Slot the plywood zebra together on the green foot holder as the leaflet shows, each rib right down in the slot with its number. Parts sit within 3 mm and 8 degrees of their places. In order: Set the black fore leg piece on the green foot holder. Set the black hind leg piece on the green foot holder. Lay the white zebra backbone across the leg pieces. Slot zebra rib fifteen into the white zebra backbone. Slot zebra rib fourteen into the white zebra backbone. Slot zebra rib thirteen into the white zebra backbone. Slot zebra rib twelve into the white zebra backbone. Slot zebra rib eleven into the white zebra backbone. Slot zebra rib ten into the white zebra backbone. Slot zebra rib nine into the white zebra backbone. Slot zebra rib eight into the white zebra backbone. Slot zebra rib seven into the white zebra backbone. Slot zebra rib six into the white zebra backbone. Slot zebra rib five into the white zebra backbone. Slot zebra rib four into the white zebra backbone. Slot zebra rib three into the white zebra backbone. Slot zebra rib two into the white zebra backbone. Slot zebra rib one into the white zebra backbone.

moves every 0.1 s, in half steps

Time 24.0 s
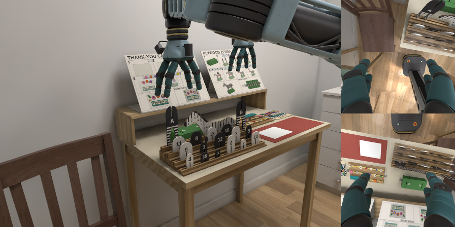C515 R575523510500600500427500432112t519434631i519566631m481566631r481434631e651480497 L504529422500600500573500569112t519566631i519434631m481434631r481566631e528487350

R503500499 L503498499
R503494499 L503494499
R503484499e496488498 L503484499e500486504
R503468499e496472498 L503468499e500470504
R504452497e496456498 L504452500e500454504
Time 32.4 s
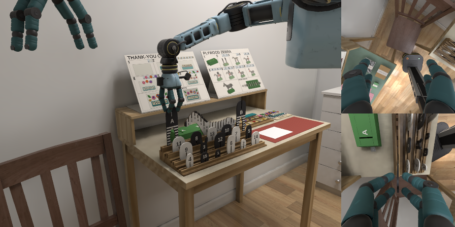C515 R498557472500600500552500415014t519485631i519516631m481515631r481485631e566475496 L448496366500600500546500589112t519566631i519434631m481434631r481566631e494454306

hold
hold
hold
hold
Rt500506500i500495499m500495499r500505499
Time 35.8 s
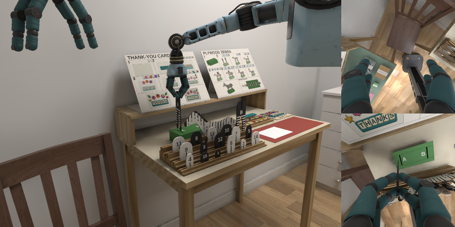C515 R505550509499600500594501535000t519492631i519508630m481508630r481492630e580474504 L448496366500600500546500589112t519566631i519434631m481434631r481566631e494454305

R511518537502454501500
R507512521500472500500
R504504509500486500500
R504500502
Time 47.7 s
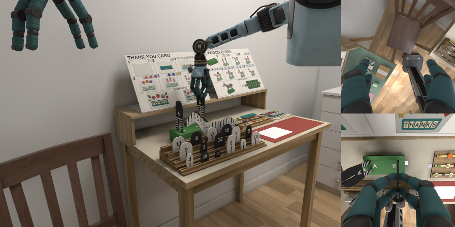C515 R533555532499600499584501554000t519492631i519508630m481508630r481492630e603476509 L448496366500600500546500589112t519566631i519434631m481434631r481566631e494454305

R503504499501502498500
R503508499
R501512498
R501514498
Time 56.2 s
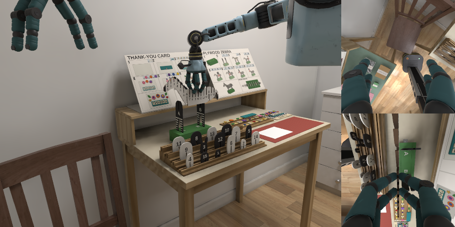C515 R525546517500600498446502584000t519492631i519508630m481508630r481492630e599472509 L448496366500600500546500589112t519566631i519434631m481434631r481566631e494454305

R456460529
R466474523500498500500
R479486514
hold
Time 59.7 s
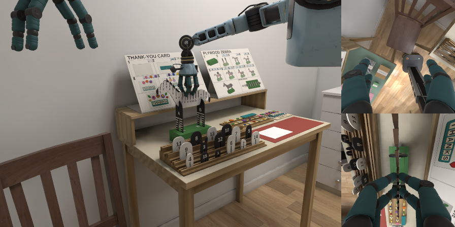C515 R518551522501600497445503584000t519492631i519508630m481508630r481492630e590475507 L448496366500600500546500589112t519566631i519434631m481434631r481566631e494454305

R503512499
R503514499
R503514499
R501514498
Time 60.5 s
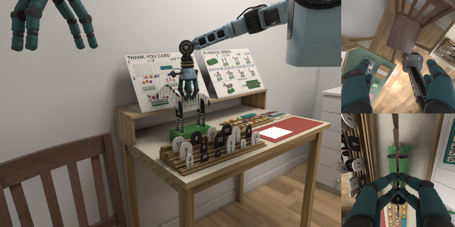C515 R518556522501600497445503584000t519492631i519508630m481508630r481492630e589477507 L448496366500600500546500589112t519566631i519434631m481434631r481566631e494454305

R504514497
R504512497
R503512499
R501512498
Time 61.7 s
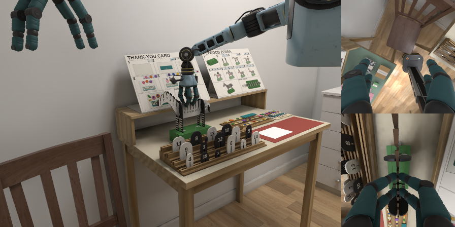C515 R518563522501600497445503584000t519492631i519508630m481508630r481492630e587480506 L448496366500600500546500589112t519566631i519434631m481434631r481566631e494454305

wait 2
Rt500500499i500498499m500498499r500502499
Rt500499500i500499500m500499500r500499500
Rt500498500i500502500m500502500r500498500
Rt500497500i500504500m500504500r500496500
R504500497t500493500i500507500m500507500r500494500
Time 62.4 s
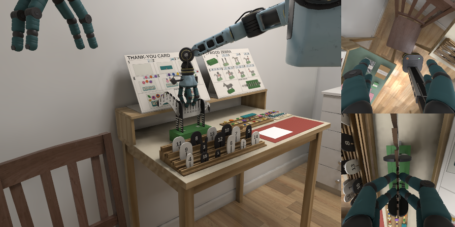C515 R518564522501600497445503584004t519489631i519510631m481510630r481489631e587480506 L448496366500600500546500589112t519566631i519434631m481434631r481566631e494454305

Rr500495500
Rt500497499r500497500
R503498499
R503488499t500489500i500512501m500512501r500488501
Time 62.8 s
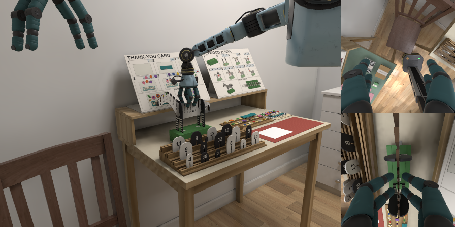C515 R518564522501600497445502584015t519484631i519515631m481515631r481485631e587480506 L448496366500600500546500589112t519566631i519434631m481434631r481566631e494454305

R503468499t500485500i500515500m500515500r500485500
R502448492500502500500t500488500i500513500m500513500r500487500
R504436479500510500500
R510450449500526500500e514472507
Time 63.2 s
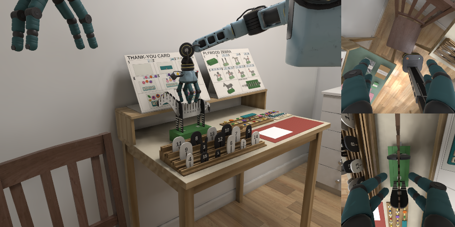C515 R518558521500600497446502584043t519470631i519529631m481529631r481471631e589478507 L448496366500600500546500589112t519566631i519434631m481434631r481566631e494454305

R517482410500550500500
R523514375501570498500
R527534354501580498500
R526544347500584500500
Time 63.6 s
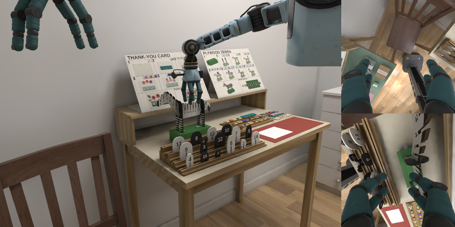C515 R521557504500600499477501597045t519470631i519530631m481530631r481469631e593475508 L448496366500600500546500589112t519566631i519434631m481434631r481566631e494454305

R526550347500586500500
R526554347500588500500
R526558352500588500500
R526562356498586499500e445530481
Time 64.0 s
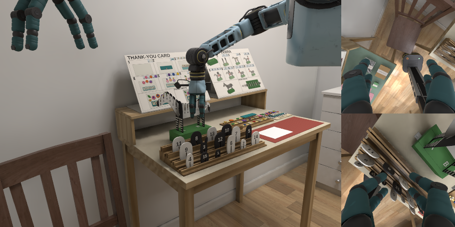C515 R524566479500600500526500597045t519470631i519530631m481530631r481469631e589479507 L448496366500600500546500589112t519566631i519434631m481434631r481566631e494454306

R525564362498582499500e440536476
R522566377498578499500
R520566394500570500500
R516566414499560502500
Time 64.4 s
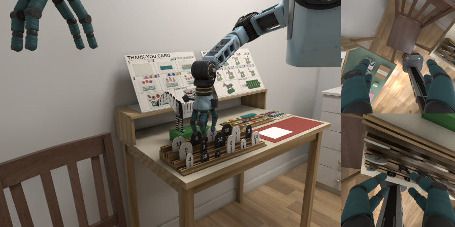C515 R528577458500600500565500576045t519470631i519530631m481530631r481469631e579486502 L448496366500600500546500589112t519566631i519434631m481434631r481566631e494454306

R515564436499552502500
R511558456499542502500
R506548474500532500500
R505534487500522500500
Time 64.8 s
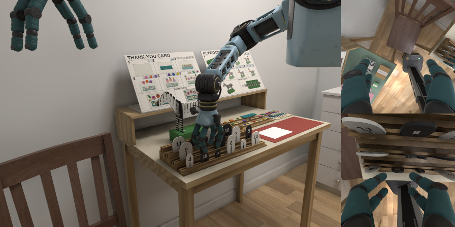C515 R529587449500600500582500557045t519470631i519530631m481530631r481469631e574494498 L448496366500600500546500589112t519566631i519434631m481434631r481566631e494454306

R503520495
hold
hold
hold
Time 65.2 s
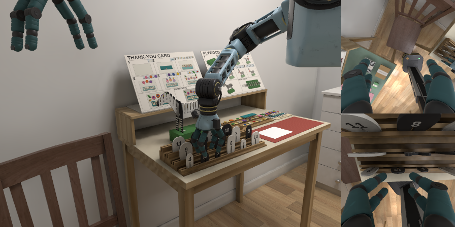C515 R529589449500600500585500552045t519470631i519530631m481530631r481469631e574495497 L448496366500600500546500589112t519566631i519434631m481434631r481566631e494454306

R502510501
R501520503
R501524503
R502522501
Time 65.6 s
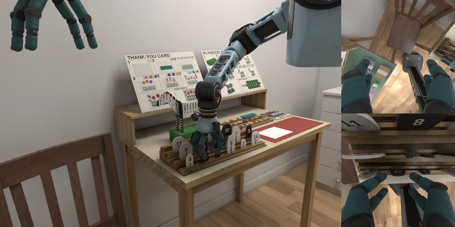C515 R529592449500600500585500552045t519470631i519530631m481530631r481469631e574497496 L448496366500600500546500589112t519566631i519434631m481434631r481566631e494454306

R503522499
R503522499
R502516501
hold
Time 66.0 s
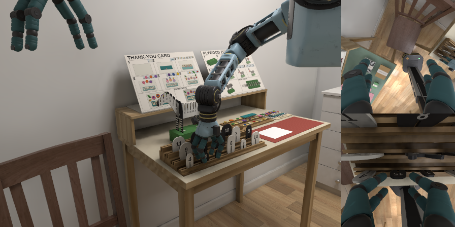C515 R529596449500600500585500552045t519470631i519530631m481530631r481469631e573499495 L448496366500600500546500589112t519566631i519434631m481434631r481566631e494454306

hold
hold
Rt500508500i500495500
hold
Ri500495500
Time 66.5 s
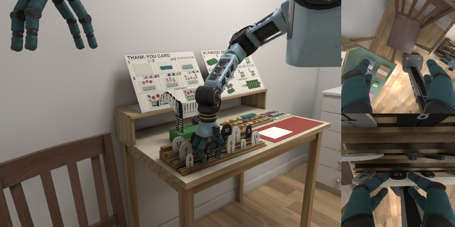C515 R529596449500600500585500552034t519476631i519527631m481530631r481469631e573499495 L448496366500600500546500589112t519566631i519434631m481434631r481566631e494454306

Ri500495500
Ri500495500
Ri500495500
Ri500495500
Rt500502500i500495500
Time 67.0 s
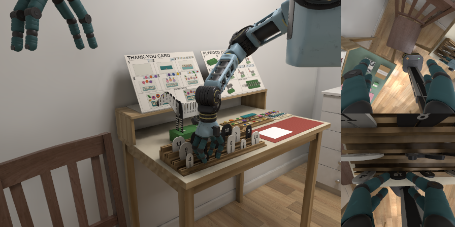C515 R529596449500600500585500552031t519476631i519524632m481530631r481469631e573499495 L448496366500600500546500589112t519566631i519434631m481434631r481566631e494454306

Rt500504500i500494499
Rt500505500i500492498
Rt500506499
hold
hold
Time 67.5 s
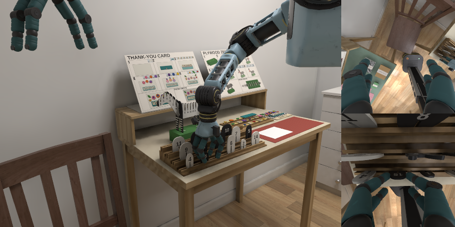C515 R529596449500600500585500552030t519477632i519523632m481530631r481469631e573499495 L448496366500600500546500589112t519566631i519434631m481434631r481566631e494454306

R504484500
R504464500
R502436501
R503416504498498499500
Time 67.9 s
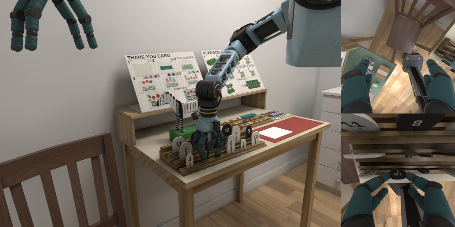C515 R529589449500600500585500552030t519477632i519523632m481530631r481469631e574496497 L448496366500600500546500589112t519566631i519434631m481434631r481566631e494454306

R504400522498486499500
R510394547500470500500e537432537
R514400583500452500500
R519412613500438500500
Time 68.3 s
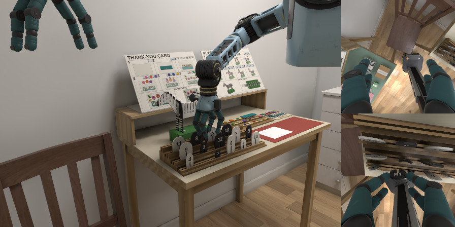C515 R530573457499600500575501566030t519477632i519523632m481530631r481469631e580486503 L448496366500600500546500589112t519566631i519434631m481434631r481566631e494454306

R524426633501430498500
R527434641501426498500
R526438643501426498500
R525442645500426500500
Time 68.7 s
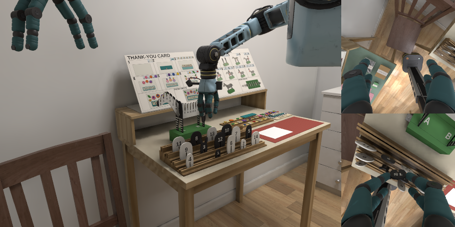C515 R534562480500600499542501591030t519477632i519523632m481530631r481469631e597478509 L448496366500600500546500589112t519566631i519434631m481434631r481566631e494454306

R524444647502426501500
R525448649502426501500
R525450649502426501500
R526454648503426499500
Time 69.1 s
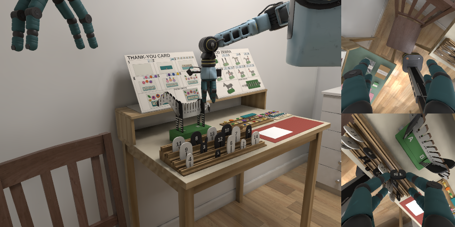C515 R538553505499600499501501600030t519477632i519523632m481530631r481469631e611475509 L448496366500600500546500589112t519566631i519434631m481434631r481566631e494454306

R525458645503428499500e525488499
R524464638503430499500e512490499
R524472626502436501500e500492500
R520482611502444501500e492498503
